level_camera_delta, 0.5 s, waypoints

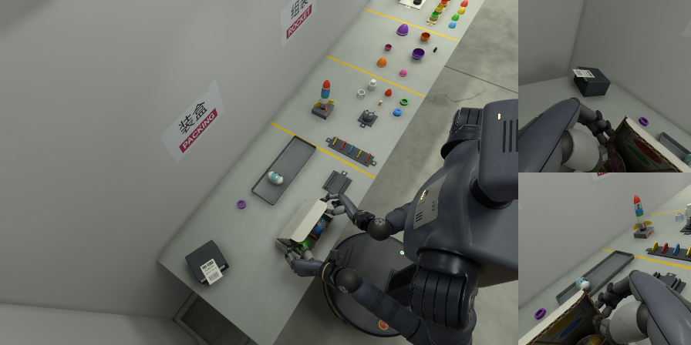R 138 1105 413, -85 53 7, 7 -1 100, 6, tips 18 38 124, 25 61 127, 7 56 126, -10 43 56, -22 42 51. L 27 1103 266, -28 53 80, 95 1 32, 6, tips 15 -38 124, 25 -61 127, 7 -56 125, -10 -43 56, -22 -42 51. Camera 2030, -8 89 46, 100 9 0

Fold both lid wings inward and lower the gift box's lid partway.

R510528489499497499494t499506498i498487496m499496498r500500500l500500500 L512528495500502499494t500495498i498512496m499503497r500500500l500500500
